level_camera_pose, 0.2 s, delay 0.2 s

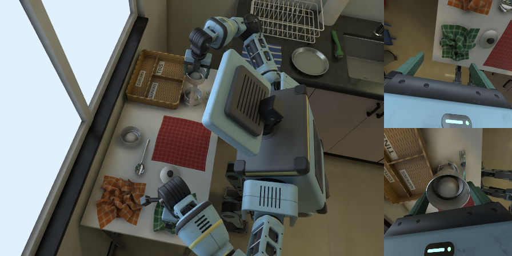R 93 984 853, 0 100 0, 98 0 -18, 89. L 7 957 224, 0 100 0, 19 0 98, 110. Base. Camera 1183, 6 87 50, 100 -7 0
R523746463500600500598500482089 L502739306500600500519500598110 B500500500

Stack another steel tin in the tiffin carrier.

R523748463500600500598500482083
